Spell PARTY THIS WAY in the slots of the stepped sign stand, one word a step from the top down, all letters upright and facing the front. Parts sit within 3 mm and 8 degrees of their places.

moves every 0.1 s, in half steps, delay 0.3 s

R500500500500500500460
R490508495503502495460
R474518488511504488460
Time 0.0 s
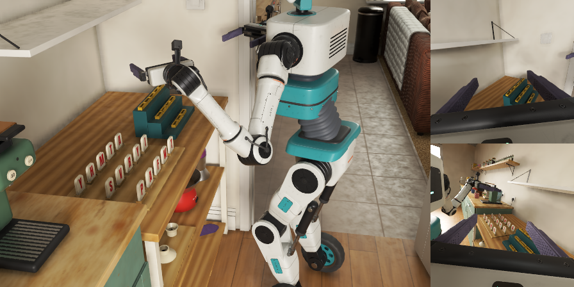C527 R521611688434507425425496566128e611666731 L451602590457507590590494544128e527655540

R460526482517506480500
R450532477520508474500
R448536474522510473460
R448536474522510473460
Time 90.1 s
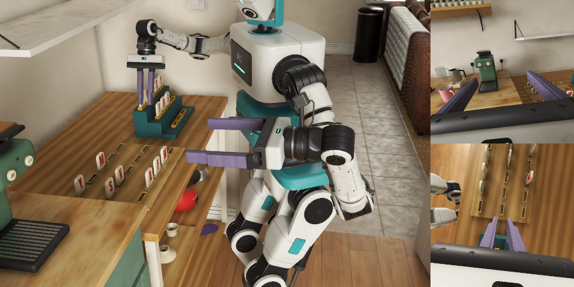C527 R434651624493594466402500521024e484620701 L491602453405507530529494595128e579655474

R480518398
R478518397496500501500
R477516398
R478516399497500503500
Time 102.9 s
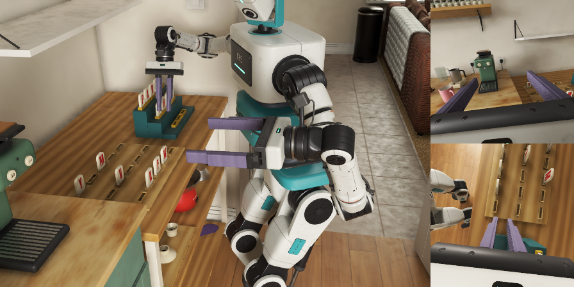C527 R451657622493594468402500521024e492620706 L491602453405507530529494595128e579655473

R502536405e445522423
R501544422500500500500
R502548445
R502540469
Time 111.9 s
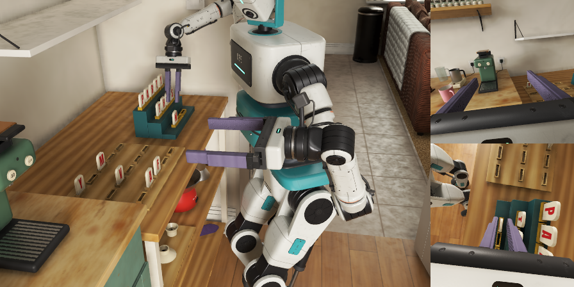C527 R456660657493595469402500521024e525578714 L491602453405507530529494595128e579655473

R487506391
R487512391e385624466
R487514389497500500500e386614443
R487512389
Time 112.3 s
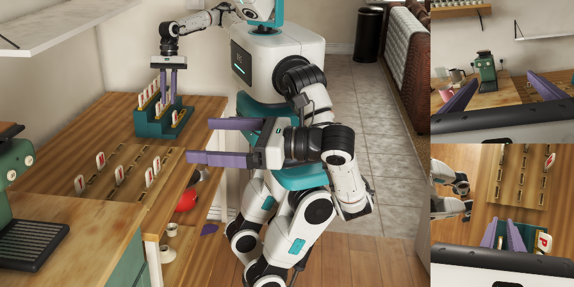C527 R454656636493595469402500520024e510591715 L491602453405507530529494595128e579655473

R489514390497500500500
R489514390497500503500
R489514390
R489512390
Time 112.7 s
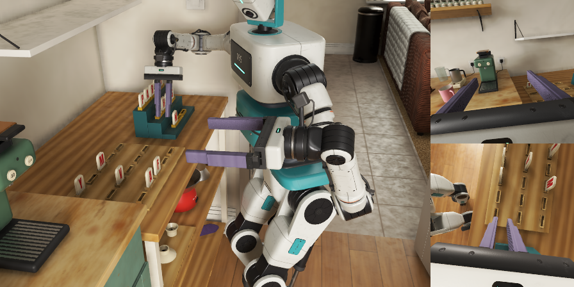C527 R451659612494594467402501520024e486616703 L491602453405507530529494595128e579655473

R489512390497500500500
R490512392
R490514392
R489518393
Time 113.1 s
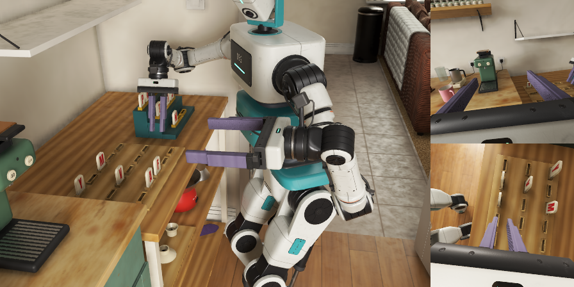C527 R448661588493594467402500520024e468627681 L491602453405507530529494595128e579655474

R488522396497500503500
R490528410
R493532429
R496530459
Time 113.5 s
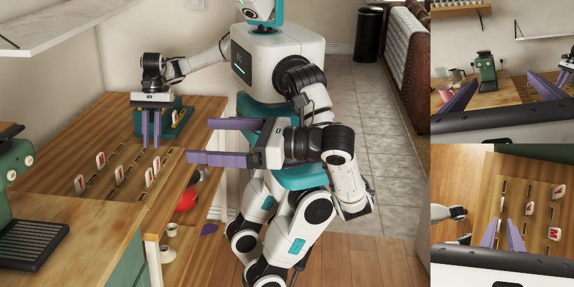C527 R446665565493594466402500520024e459631659 L491602453405507530529494595128e579655474

R497522484
R499512498
hold
hold
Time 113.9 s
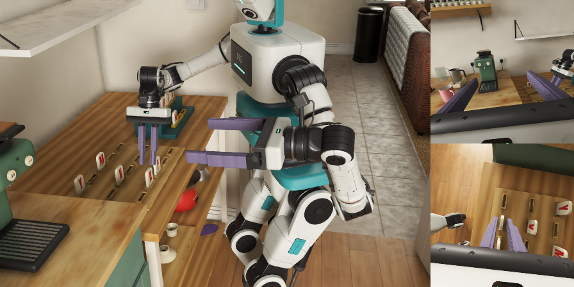C527 R445671552492594466402500521024e457633645 L491602453405507530529494595128e579655474

hold
R498512501
R498524501499500498500
R498532501
R500536500
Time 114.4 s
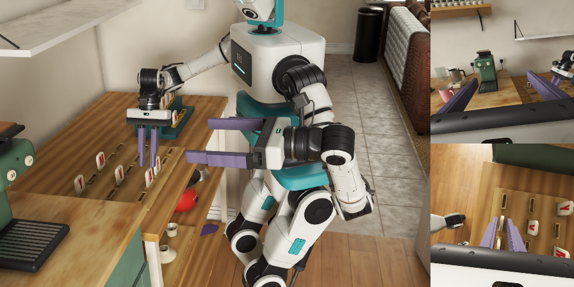C527 R445672552492593465402500521024e458634646 L491602453405507530529494595128e579655473

R500534500
R500526500
R500514500
hold
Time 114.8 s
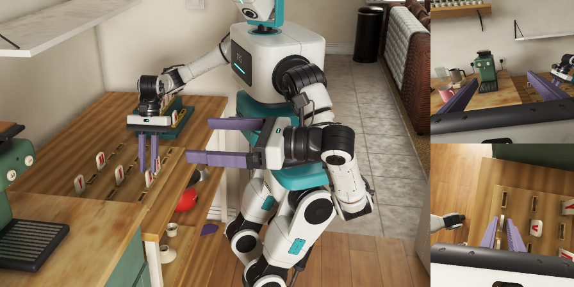C527 R444679552493593465402500521024e459637647 L491602453405507530529494595128e579655473

hold
R502500499500500500476
hold
hold
hold
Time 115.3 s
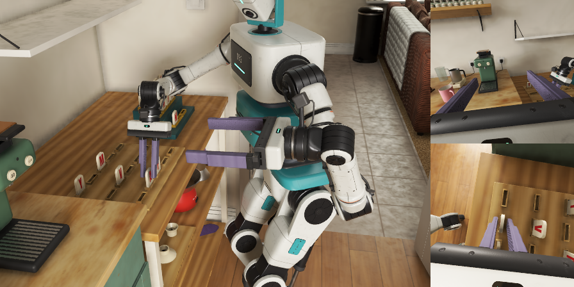C527 R444682552493593465402500521024e460638648 L491602453405507530529494595128e579655474

hold
hold
R500478500
R498454501
R501428510
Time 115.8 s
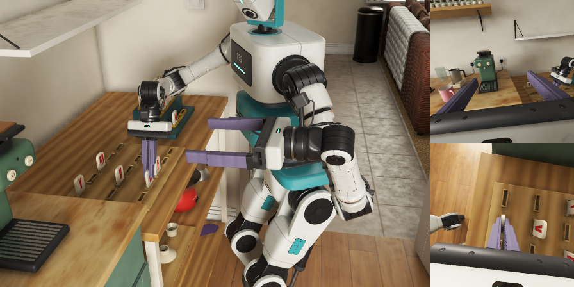C527 R444682552493593465402500521007e460638647 L491602453405507530529494595128e579655474

R503414524
R505418551
R508434576
R511454594
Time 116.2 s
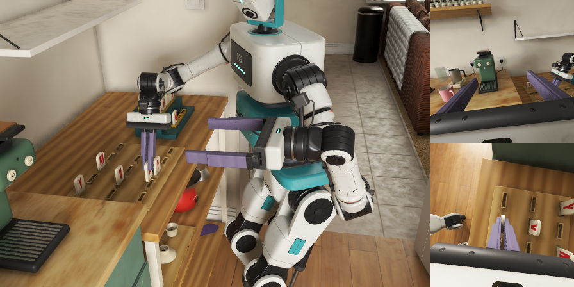C527 R444673553493593465402500521007e458634647 L491602453405507530529494595128e579655474

R513472606
R514486610e536496599
R513492611
R514494613
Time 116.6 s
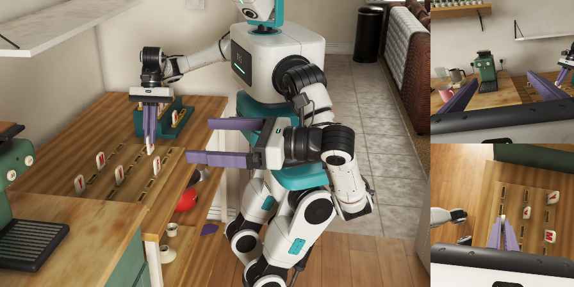C527 R446658568492593464402500521007e458628659 L491602453405507530529494595128e579655474

R514494613
R515494612
R513494611
R513492611
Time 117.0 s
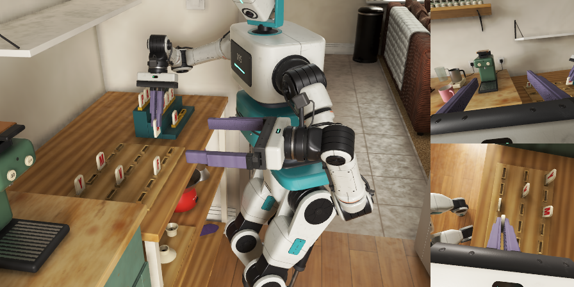C527 R449655592492593464402500521007e468626682 L491602453405507530529494595128e579655473

R514492610
R514492610
R514492610502498499500
R511492613e617366515
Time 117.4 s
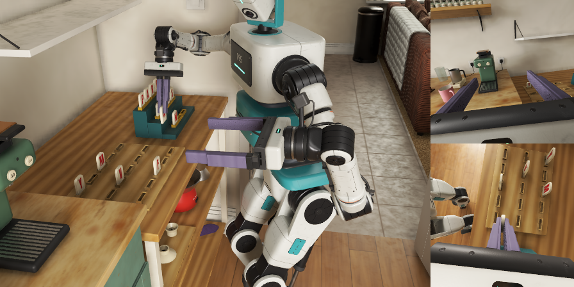C527 R452654616493593464402500521007e488614705 L491602453405507530529494595128e579655473

R511492613e609400500
R511494613501502502500
R513500611
R513514606
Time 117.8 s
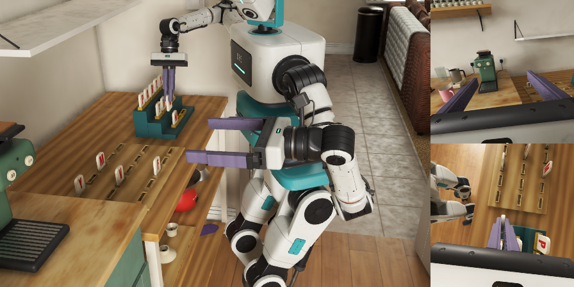C527 R455652640494593465402501520007e515585715 L491602453405507530529494595128e579655473

R512530596
R508552573
R506570546
R503578521
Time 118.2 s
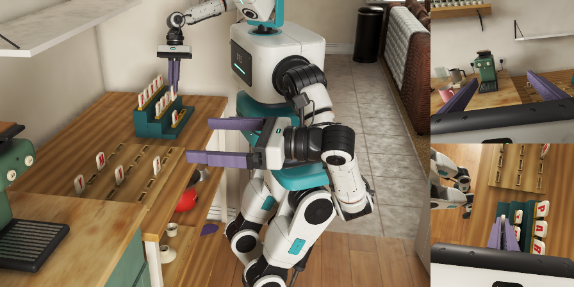C527 R458652664492593465402500521007e532574712 L491602453405507530529494595128e579655473

R501576507
R501554502
R500528500
R500510500
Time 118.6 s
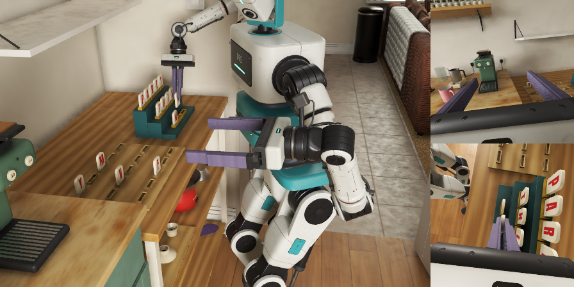C527 R459666675493593465402500520007e532575713 L491602453405507530529494595128e579655473

hold
R500500500
hold
hold
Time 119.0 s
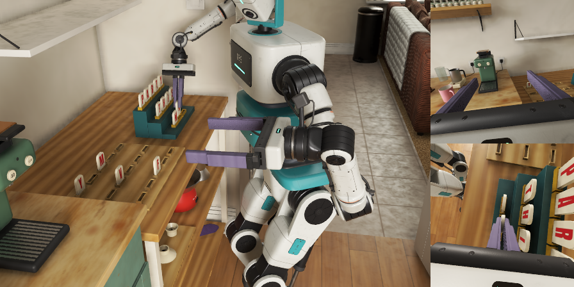C527 R459674676493594465402500520007e529577714 L491602453405507530529494595128e579655473

R502504499
R503508497497500500500
R503512497
R500512500
R500512500
R500510500
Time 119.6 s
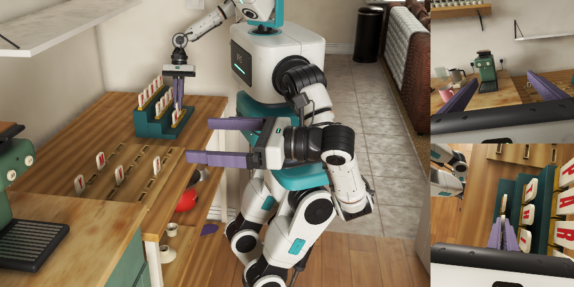C527 R459675675493593465402500520007e529577714 L491602453405507530529494595128e579655473

R500510500
R502514499
R500512500
hold
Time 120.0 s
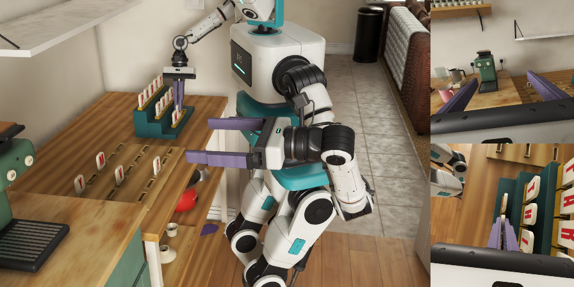C527 R459677675493593464402500520007e528578714 L491602453405507530529494595128e579655473

R500502500
hold
hold
R500502500500500500517
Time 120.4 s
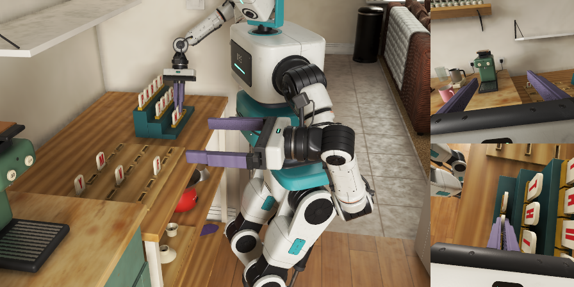C527 R459679675493593464402500521007e527578714 L491602453405507530529494595128e579655473

hold
hold
hold
hold
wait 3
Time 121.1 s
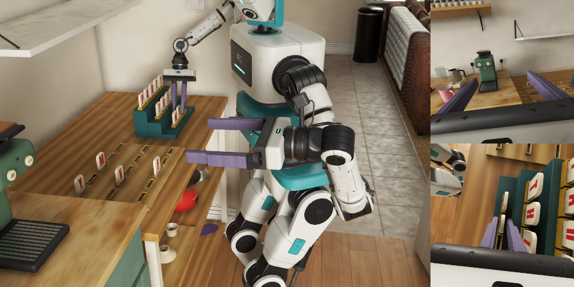C527 R460680675493593464402500520024e527578714 L491602453405507530529494595128e579655473

hold
hold
hold
hold
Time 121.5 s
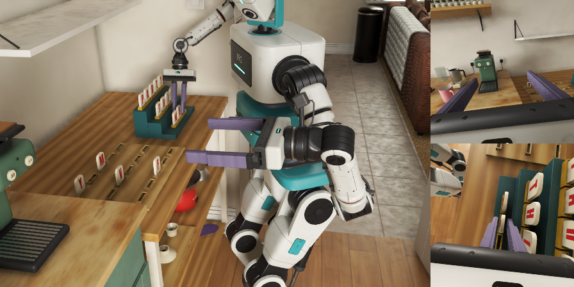C527 R460680675493593464402500520024e527578714 L491602453405507530529494595128e579655473

R500480500
R499454498
R498428494
R495412488
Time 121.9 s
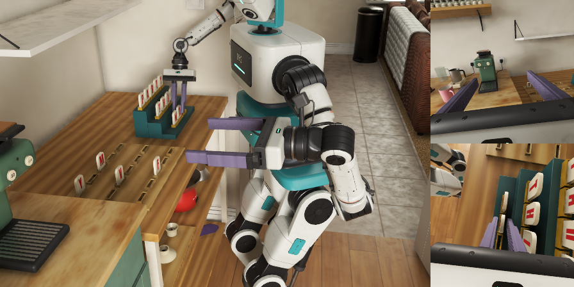C527 R460679675493593464402500520024e527578714 L491602453405507530529494595128e579655473

R485416471
R474434449e483512505
R464458425
R453476411
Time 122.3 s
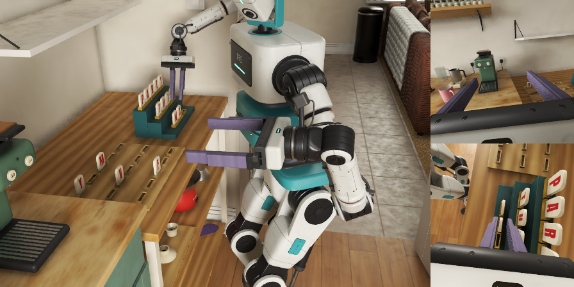C527 R458663674492593465402500521024e532574713 L491602453405507530529494595128e579655473

R451494402497498500500
R450506400
R448510402
R448510402
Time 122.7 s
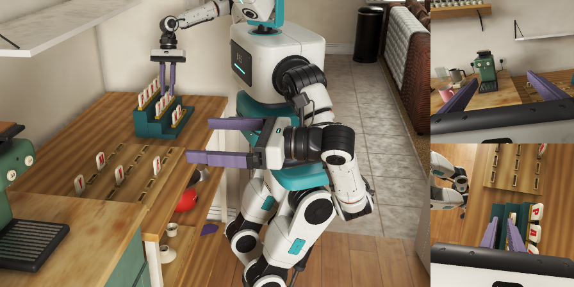C527 R450654657493593465402500520024e523579714 L491602453405507530529494595128e579655473

R450510400497502503500e392614453
R450510400
R450510400
R451510399497500500500
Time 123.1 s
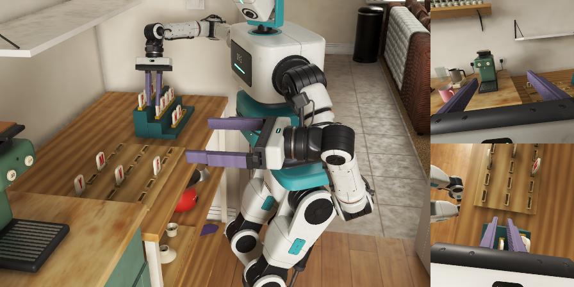C527 R439656635493593463402501520024e500603712 L491602453405507530529494595128e579655473

R451510399
R450510400
R451510402497500503500
R451510402
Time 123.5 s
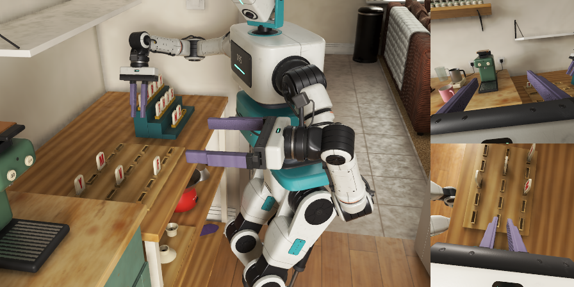C527 R428659613493592462402501521024e479620697 L491602453405507530529494595128e579655473

R451510402
R450510400
R448510402497500503500
R448510402
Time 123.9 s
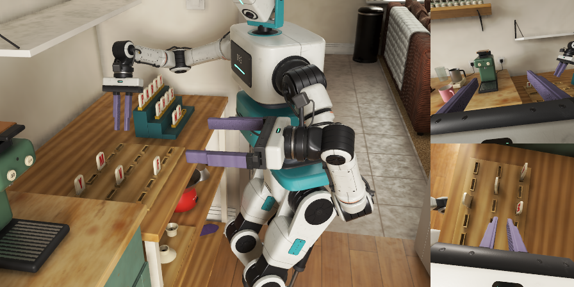C527 R417661592493592461402501520024e464626677 L491602453405507530529494595128e579655473

R448510402
R448510402
R450514403497500503500
R449520406
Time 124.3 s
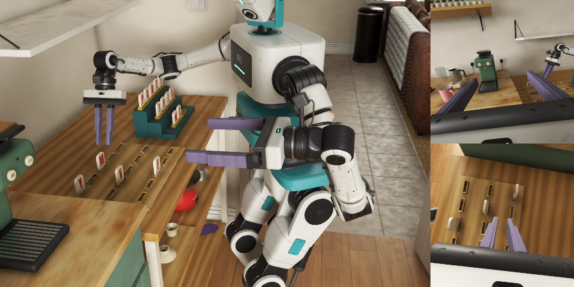C527 R406663570493592461402501520024e455625656 L491602453405507530529494595128e579655473

R456528419
R466532437
R478528466
R491520489
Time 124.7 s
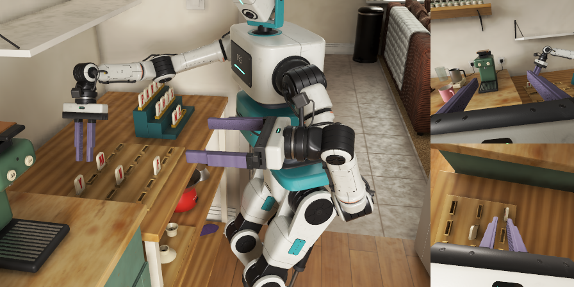C527 R395667549493591460402501520024e452619632 L491602453405507530529494595128e579655473

R496512501
hold
hold
hold
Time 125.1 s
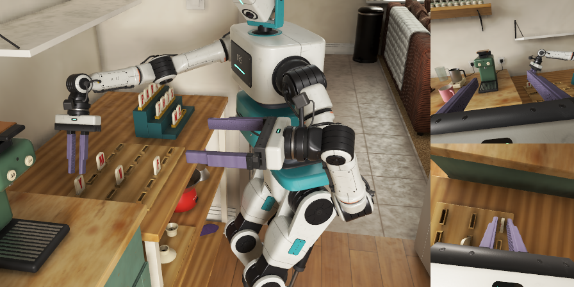C527 R392672543492591460402500520024e454616619 L491602453405507530529494595128e579655473

R497512503
R495524504500502500500
R497534503
R498538501
R500536500
